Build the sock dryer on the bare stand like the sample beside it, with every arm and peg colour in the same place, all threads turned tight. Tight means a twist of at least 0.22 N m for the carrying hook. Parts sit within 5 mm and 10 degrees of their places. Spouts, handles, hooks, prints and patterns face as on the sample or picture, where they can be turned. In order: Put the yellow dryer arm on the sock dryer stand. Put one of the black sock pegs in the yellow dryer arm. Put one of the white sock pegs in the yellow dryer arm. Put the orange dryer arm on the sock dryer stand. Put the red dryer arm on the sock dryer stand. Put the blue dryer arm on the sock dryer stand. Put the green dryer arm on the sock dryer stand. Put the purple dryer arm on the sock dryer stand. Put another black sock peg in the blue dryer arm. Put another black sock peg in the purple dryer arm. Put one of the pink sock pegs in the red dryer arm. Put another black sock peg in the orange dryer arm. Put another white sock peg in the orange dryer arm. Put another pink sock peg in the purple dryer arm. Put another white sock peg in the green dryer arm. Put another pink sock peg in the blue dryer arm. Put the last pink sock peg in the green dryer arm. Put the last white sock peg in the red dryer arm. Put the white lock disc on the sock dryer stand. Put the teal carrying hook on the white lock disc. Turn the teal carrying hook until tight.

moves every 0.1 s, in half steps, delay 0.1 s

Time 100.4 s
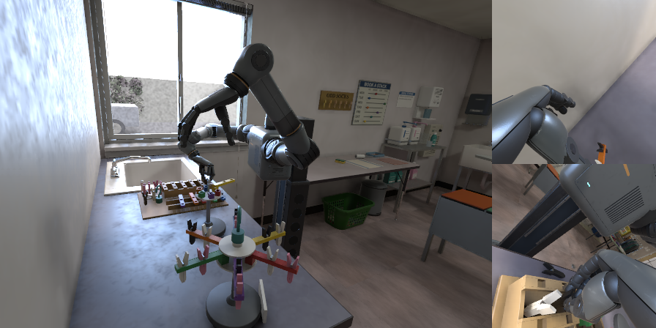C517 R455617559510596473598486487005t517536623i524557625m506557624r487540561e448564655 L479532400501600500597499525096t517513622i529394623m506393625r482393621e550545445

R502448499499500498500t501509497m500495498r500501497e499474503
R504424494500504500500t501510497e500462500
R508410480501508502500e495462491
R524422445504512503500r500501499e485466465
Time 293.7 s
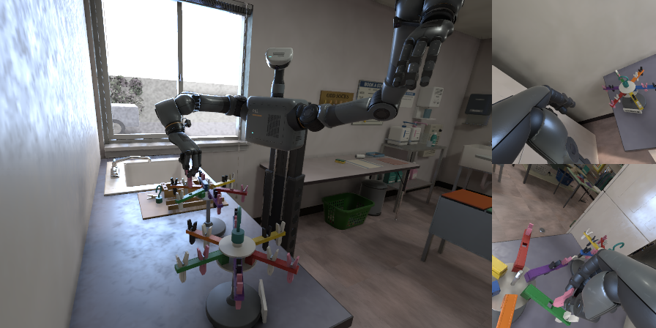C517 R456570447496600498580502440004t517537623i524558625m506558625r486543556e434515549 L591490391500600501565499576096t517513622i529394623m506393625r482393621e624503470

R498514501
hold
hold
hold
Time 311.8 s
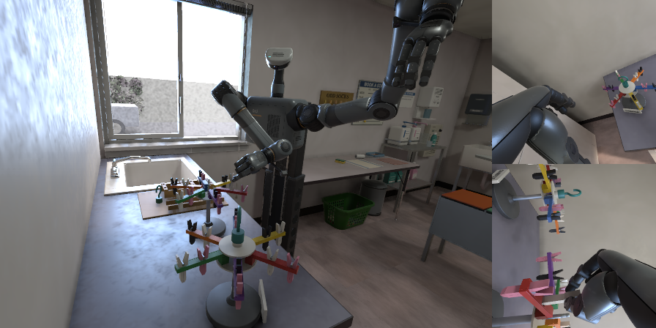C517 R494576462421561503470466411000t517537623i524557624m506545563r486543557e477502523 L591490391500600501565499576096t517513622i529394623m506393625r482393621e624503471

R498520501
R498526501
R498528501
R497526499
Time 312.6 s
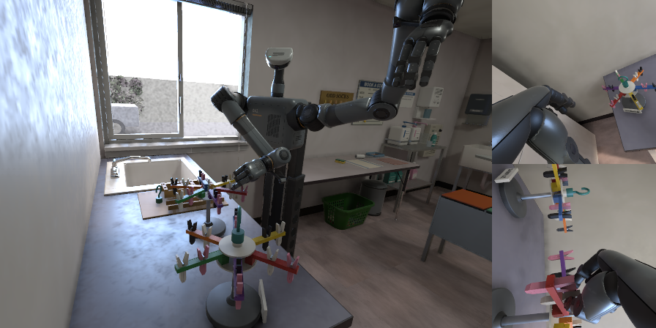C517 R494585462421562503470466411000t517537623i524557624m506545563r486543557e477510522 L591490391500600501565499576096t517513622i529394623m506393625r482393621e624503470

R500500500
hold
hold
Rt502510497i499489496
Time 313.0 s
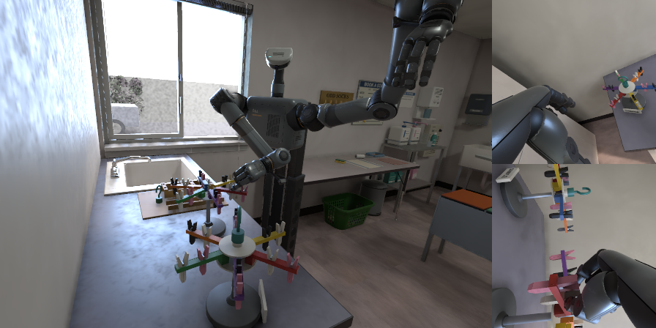C517 R494585462421562503470466411000t517537623i524557624m506545563r486543557e476511522 L591490391500600501565499576096t517513622i529394623m506393625r482393621e624503471

Rt501503499i500496499
Rt500499500i500501500
Ri500501500
Rt500498500i500502500
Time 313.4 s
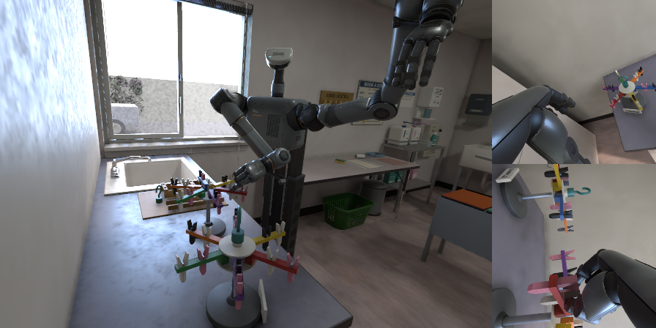C517 R494585462421562503470466411000t516536623i524558625m506545563r486543557e476511522 L591490391500600501565499576096t517513622i529394623m506393625r482393621e624503471

Ri500502500
Rt501494500i501506500m500500502r500499502
Rt501494500m500499506r500499505
Rm500498507r500498506
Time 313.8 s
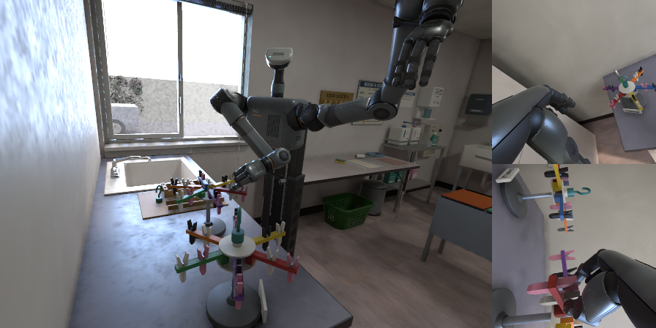C517 R494585462421562503470466411005t517532623i525562625m506545564r487542558e476511522 L591490391500600501565499576096t517513622i529394623m506393625r482393621e624503471

Rt500497500m500499507r500498506
Rm500500506r500499505
hold
Rr500500502
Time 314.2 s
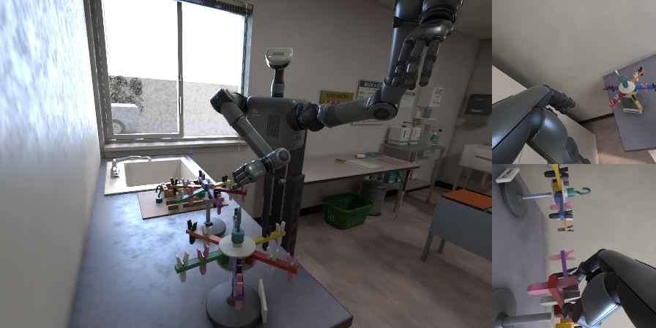C517 R494585462421562503470466411009t517528623i525565625m506543573r487540565e476511522 L591490391500600501565499576096t517513622i529394623m506393625r482393621e624503471

hold
Rm500500501r500500501
R500498500
R500482500
R500462500
R501450502
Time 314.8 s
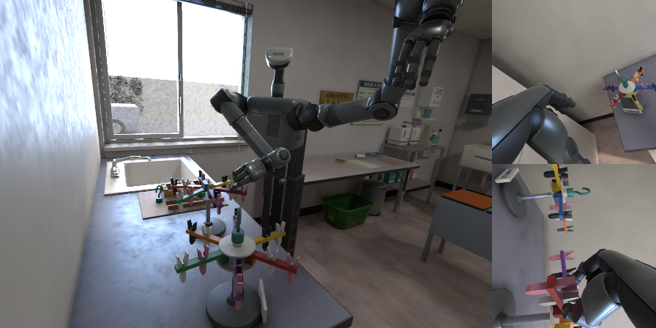C517 R494584462421562503470466411010t517528623i525565625m506544575r487540567e476510522 L591490391500600501565499576096t517513622i529394623m506393625r482393621e624503471

R498442501
R500446500
R500456500e495472507
R498476501e498478505
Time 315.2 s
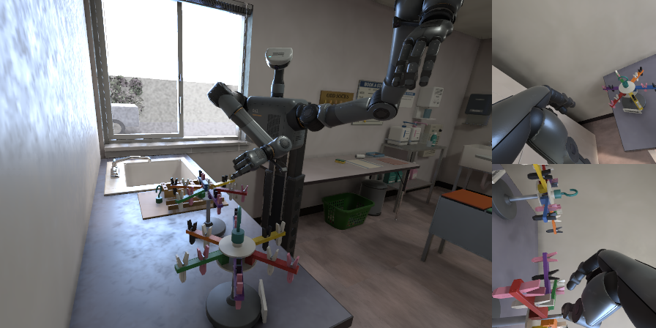C517 R494572462421562503470466411010t517528623i525565625m506544575r487540567e473504523 L591490391500600501565499576096t517513622i529394623m506393625r482393621e624503471

R500492500e503492501
hold
hold
B500500499
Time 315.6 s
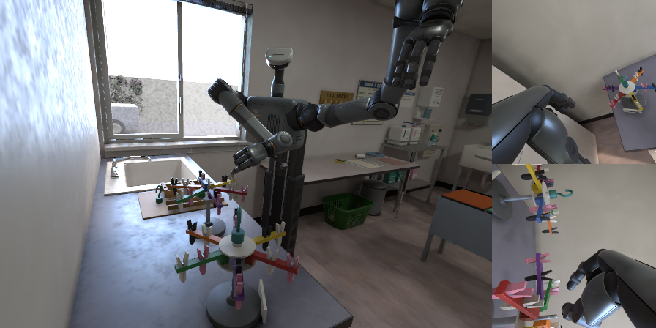C517 R494569462421562503470466411010t517528623i525565625m506544575r487540567e473501524 L591490391500600501565499576096t517513622i529394623m506393625r482393621e624503471

B498500492
B495500477
R499500503 L496498502 B493500459
R496500505 B490501445
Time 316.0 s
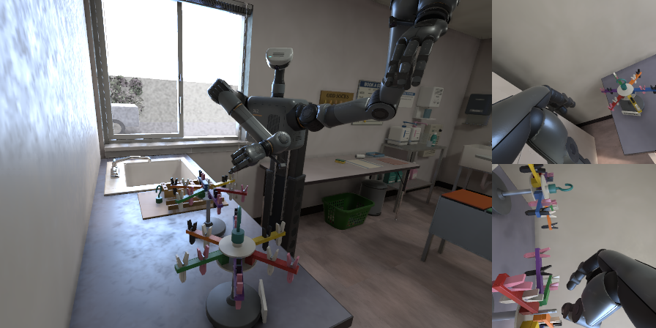C517 R491569465421561507466466412010t517528623i525565625m506544575r487540567e472501527 L585491390500600501568499573096t517513622i529394623m506393625r482393621e622503469

L491498505 B488501436
B487501433
B487501432
R503498501 B488501436
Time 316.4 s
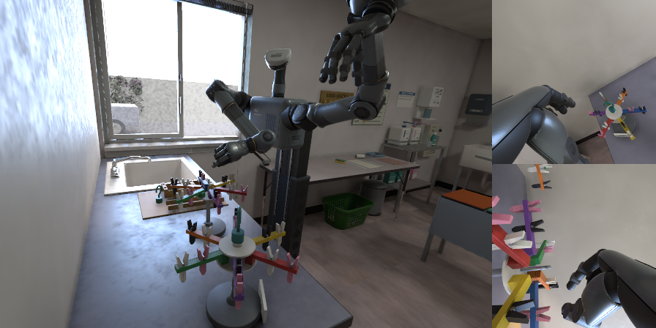C517 R473569483424562522449466421010t517528623i525565625m506544575r487540567e468501545 L550490391501600501581499559096t517513622i529394623m506393625r482393621e605503461

B490501446
B492501458
B495500473
R501500497 L503500496 B498500489
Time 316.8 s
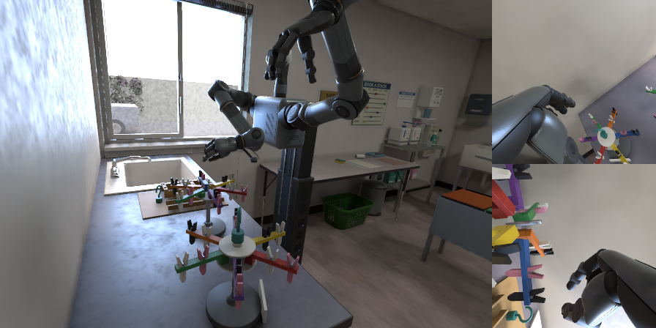C517 R463569499429562533438466430010t517528623i525565625m506544575r487540567e468501563 L525490396501600500589499545096t517513622i529394623m506393625r482393621e588503456

R504500495 L507500496
hold
hold
hold
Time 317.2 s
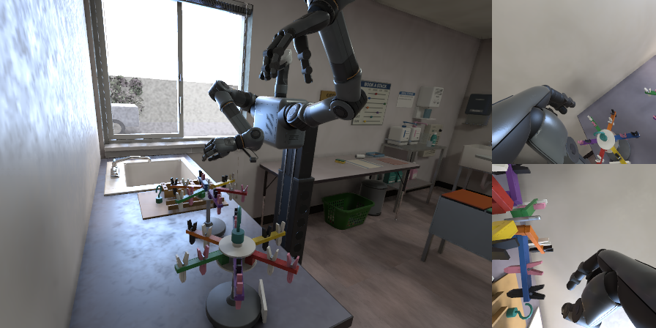C517 R463569499429562534437466430010t517528623i525565625m506544575r487540567e468501564 L525490396501600501590499544096t517513622i529394623m506393625r482393621e586503456

hold
Rt500497500i500503500
Rt500492500i501508500
Rt500487500i501513500
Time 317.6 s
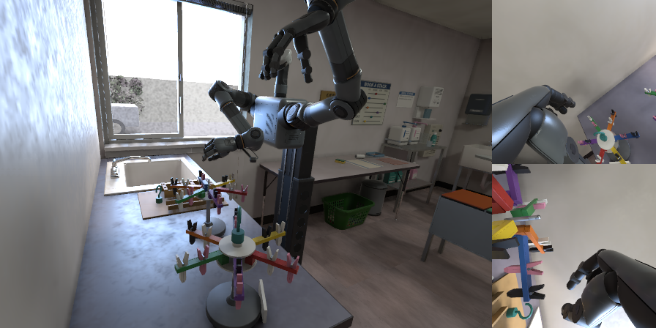C517 R463569499429562534437466430012t517527623i525566625m506544575r487540567e468501564 L524490396501600500590499544096t517513622i529394623m506393625r482393621e586503456

Rt500483500i502516500
Rt500482500i502517500
Rt500481500i502518500
Rt500482500i502518500
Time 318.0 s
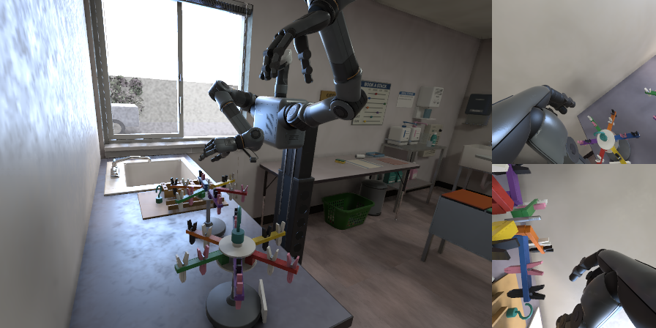C517 R463569499429562534437466430041t517507623i527586625m506544575r487540567e468501564 L525490396501600501590499544096t517513622i529394623m506393625r482393621e586503456

Rt500483499i501516499
Rt500489498
Rt501497499i500501500m500497499r500498498
Rt500498500i500504499m500499496r500500497
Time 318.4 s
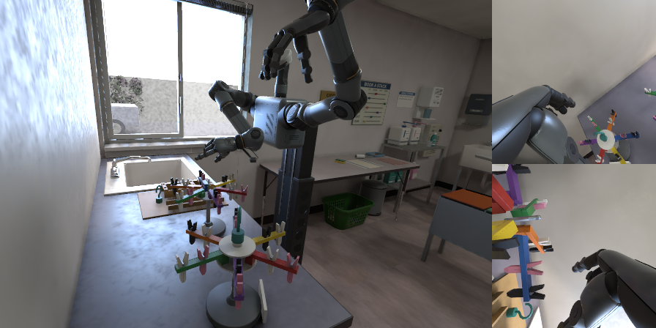C517 R463569499429562534437466430069t517488622i529605624m506543575r487540567e468501564 L524490396501600501590499544096t517513622i529394623m506393625r482393621e586503456

Ri500503499r500500497
Rm500499496r500500497
Ri500503499m500500496 L503500501
Ri500503499m500500496r500499498
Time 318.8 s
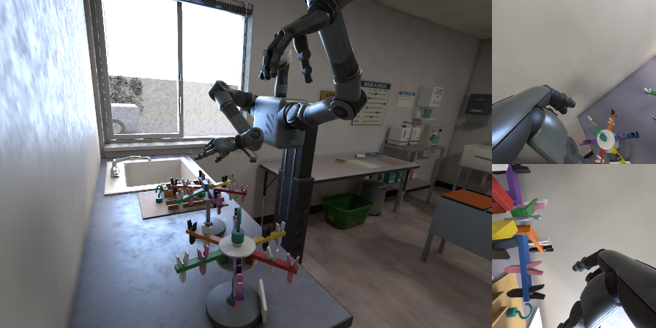C517 R463569499429562534437466430071t517487622i529607623m506542570r487540563e468501564 L524490396501600500590499544096t517513622i529394623m506393625r482393621e586503456

R502500499i500503499m500500496r500499498 L500500500
Ri500503499m500499497r500499498
Ri500503499m500498498r500499498
Ri500503499
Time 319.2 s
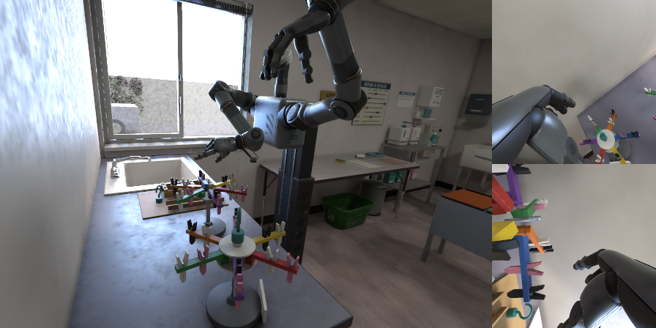C517 R463569499429562534437466430072t517487622i530610622m506541566r487538561e468501564 L525490396501600501590499544096t517513622i529394623m506393625r482393621e586503456

R499500503i500503499m500499499 L498500501
Ri500503499
Ri500503499
R498498501i501507496
R483498506506494499500
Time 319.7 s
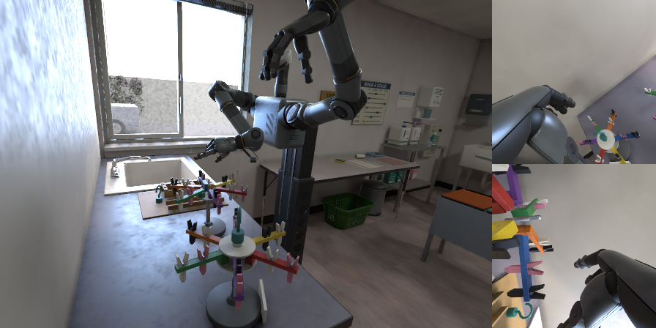C517 R463569499429562534437466430073t517487622i530614620m506540565r487538560e468501564 L524490396501600501590499544096t517513622i529394623m506393625r482393621e586503456

R463498512515488499500i501507496
R440508519521484496500i501508495 L499498503
R423524526527480495500i501507495
R412532534532476493500i501506495e462476553
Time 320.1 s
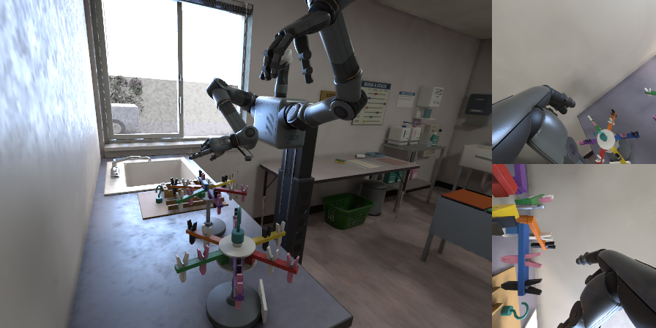C517 R456570501427559534443474422078t517487622i531623615m506540565r487538560e464498569 L525490396500600501590499544096t517513622i529394623m506393625r482393621e586503456

R405536542535472489500i501506495e458474564
R406538557536472486500i501509493e456474576
R413540571536474482500i501509491e460478581
R424538584536474479500i501507493e467476584
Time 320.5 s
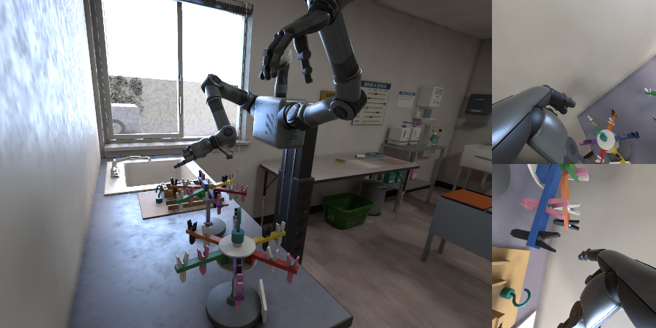C517 R435577511425556535459500409082t517487622i532632608m506540565r487538560e455493582 L524490396501600501590499544096t517513622i529394623m506393625r482393621e586503456

R440536594536476477500i500505494e474476585
R457534605536478473500e478480592
R473532610535480471500i501505494e477494604
R486528613534482469500i501505494e479508609
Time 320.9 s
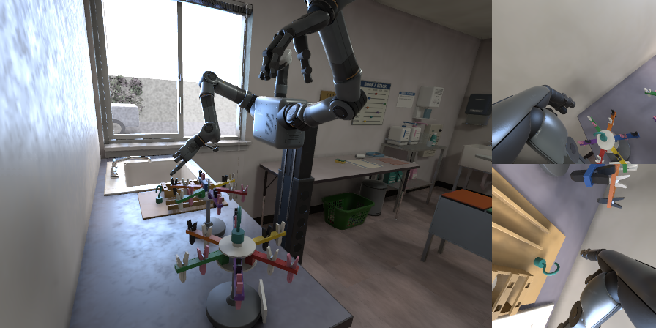C517 R422586531428559537479532408085t517487622i533637603m506540565r487538560e448488602 L524490396501600501590499544096t517513622i529394623m506393625r482393621e586503456

R493526614533486468500i501505494e487514606
R496524612533488468500i501505494e495514592
R496524603531490468500i500505494e502510575
R496530585526492471500i500505494
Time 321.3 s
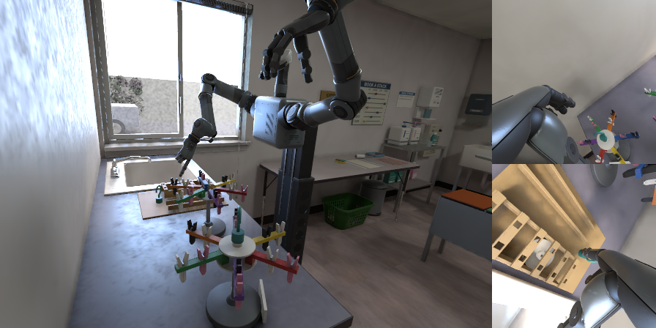C517 R420592557438565544501556417086t517487622i533640601m506540565r487538560e445490625 L524490396501600500590499544096t517513622i529394623m506393625r482393621e586503456

R498536562521496476500i500505494e499512521
R499540534516498483500e491528505 L501500497
R499540512510500488500i500502498e487532493
R499526503
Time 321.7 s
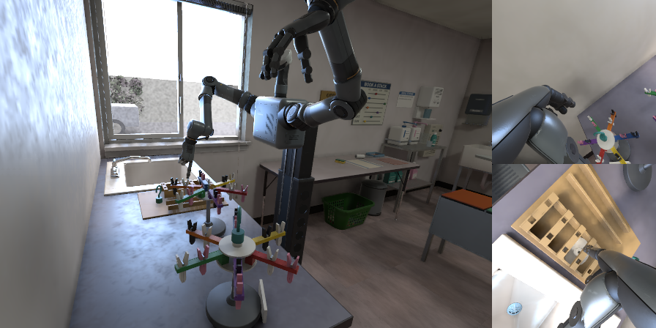C517 R420600571449569552517567427089t517487622i534645595m506540565r487538560e445494632 L525490396501600500590499544096t517513622i529394623m506393625r482393621e586503456

R498508501502500499500i500499501
Ri500498502 L501500502
hold
hold
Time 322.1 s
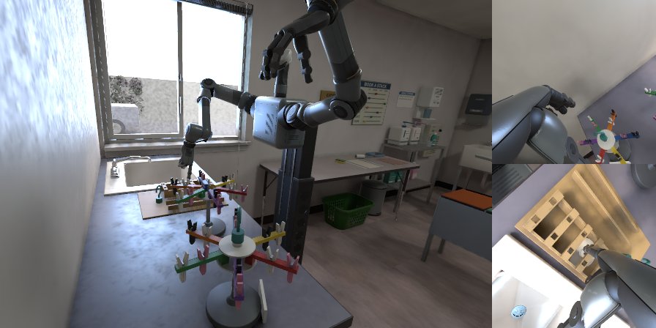C517 R420604572450569553518568429088t517487622i533644595m506540565r487538560e444497631 L524490396501600501590499544096t517513622i529394623m506393625r482393621e586503456

hold
R499516498
R498532496
R495538496
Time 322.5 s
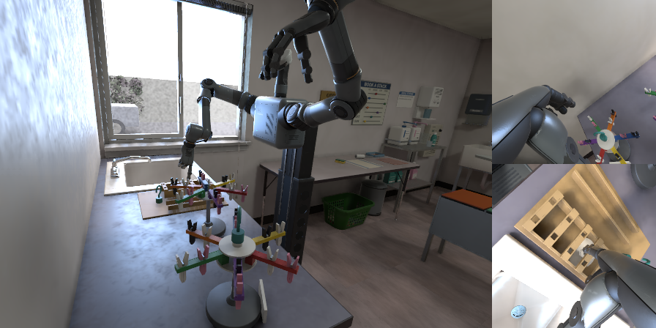C517 R420605572450569553518568429088t517487622i533643596m506540565r487538560e443497630 L524490396501600500590499544096t517513622i529394623m506393625r482393621e586503456

R494538496
R497534499
R500526500
R497514499498498505500
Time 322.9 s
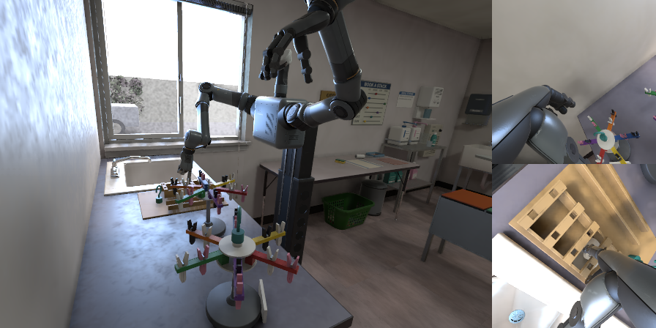C517 R419613571450569553518568429088t517487622i533643596m506540565r487538560e442503627 L524490396501600501590499544096t517513622i529394623m506393625r482393621e586503456

R497504499494498510500
R498502501493500513500
R498500501496500509500
R493500504504500494500e501490488
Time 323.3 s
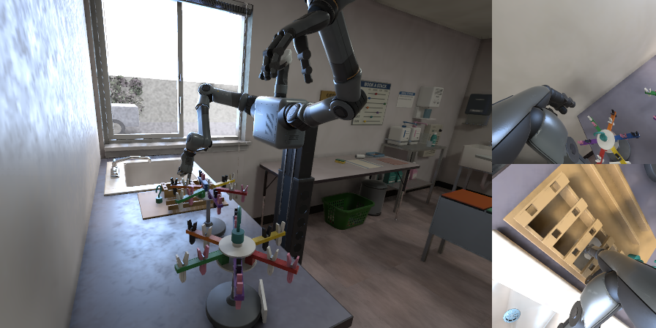C517 R418615571446567551514567427088t517487622i533643596m506540565r487538560e441505628 L524490396501600501590499544096t517513622i529394623m506393625r482393621e586503456

R486500507511500478500
R483498506515500472500
R485500505516500469500
R488502506516502469500
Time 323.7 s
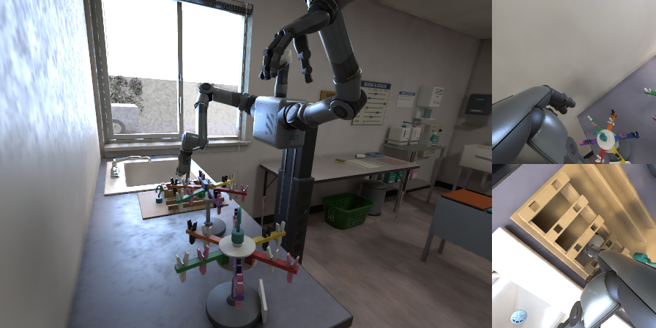C517 R416615572454569555522569432088t517487622i533643596m506540565r487538560e441503624 L524490396501600500590499544096t517513622i529394623m506393625r482393621e586503456

R489504510516502469500
R489506510515500468500
R488506508515500468500
R488508506516500469500
